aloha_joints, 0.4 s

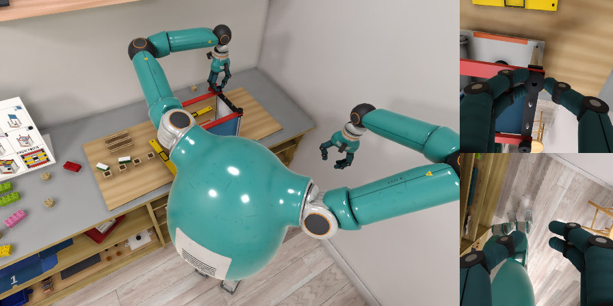R joints -17 139 36 130 127 -63 145, 298 -242 264, 3 1 -100, -6 -100 -1, 31, tips 0 -25 145, 12 23 147, -12 23 147. L joints 94 82 -73 104 -74 92 21, 431 310 265, -2 -2 -100, 93 -38 -1, 17, tips 0 17 145, 12 -16 146, -12 -17 146. Torso joints 487. Base. Camera -393 -124 1001, 56 23 -79, 48 -88 8
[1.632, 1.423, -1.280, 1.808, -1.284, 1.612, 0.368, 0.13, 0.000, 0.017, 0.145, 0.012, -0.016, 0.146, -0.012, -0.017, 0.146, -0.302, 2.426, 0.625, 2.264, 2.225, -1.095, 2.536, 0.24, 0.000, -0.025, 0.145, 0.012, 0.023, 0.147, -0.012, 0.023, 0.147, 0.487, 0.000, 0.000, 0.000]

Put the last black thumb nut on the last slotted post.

[1.576, 1.402, -1.200, 1.806, -1.313, 1.660, -0.538, 0.01, 0.000, 0.001, 0.138, 0.012, -0.004, 0.141, -0.012, -0.003, 0.140, -0.300, 2.426, 0.626, 2.264, 2.226, -1.096, 2.536, 0.24, 0.000, -0.024, 0.145, 0.012, 0.023, 0.146, -0.012, 0.023, 0.146, 0.487, 0.000, 0.000, 0.000]
